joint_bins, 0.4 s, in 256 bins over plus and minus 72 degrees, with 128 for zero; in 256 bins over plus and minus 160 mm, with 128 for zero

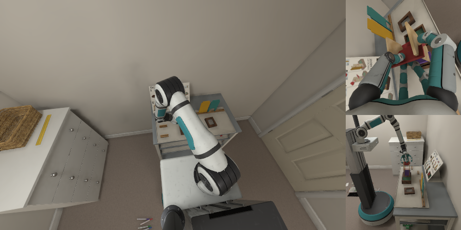R joints -24 60 103 -69 60 -12, 550 1 206, 20 -80 -57, -1 58 -82, 6, tips 0 -7 146, 57 -18 147, 8 11 147, -7 11 147, -57 -18 147. Torso joints 914. Base. Camera 15 178 1050, 57 -9 -82, -15 -99 0

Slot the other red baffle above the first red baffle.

129 128 128 127 127 128 0 128 128 128 128 128 128 128 128 128 128 128 128 128 128 128 128 128 128 128
